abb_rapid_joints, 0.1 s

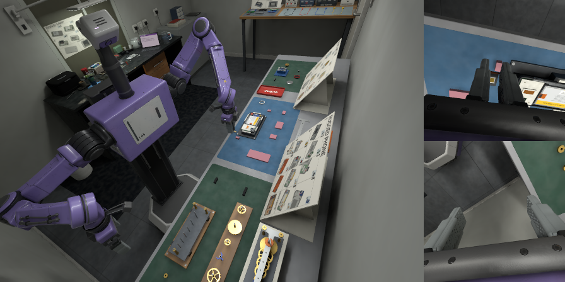R joints 148 99 43 127 43 130 -91, 368 -390 143, 0 0 -100, 97 -25 0, 94. L joints 166 44 -1 136 -54 -53 67, 365 299 75, 4 0 -100, -17 99 -1, 18. Torso joints 712. Base. Camera 836 -328 801, -50 49 -71, 79 60 -14
T_ROB_R: MoveAbsJ [148.4,99.1,42.7,127.2,43.3,129.6,-90.6], vmax, fine, tool0;
T_ROB_R: g_MoveTo 94.0;
T_ROB_L: MoveAbsJ [165.8,44.3,-1.1,135.8,-54.0,-53.0,66.9], vmax, fine, tool0;
T_ROB_L: g_MoveTo 17.7;
Set_torso [712.1];
Set_base [0.0,0.0,0.0];

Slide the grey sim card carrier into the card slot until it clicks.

T_ROB_R: MoveAbsJ [148.3,99.2,42.7,127.1,43.2,129.6,-90.7], vmax, fine, tool0;
T_ROB_L: MoveAbsJ [171.3,39.6,-12.9,135.4,-49.2,-47.1,51.8], vmax, fine, tool0;
T_ROB_L: g_MoveTo 7.9;
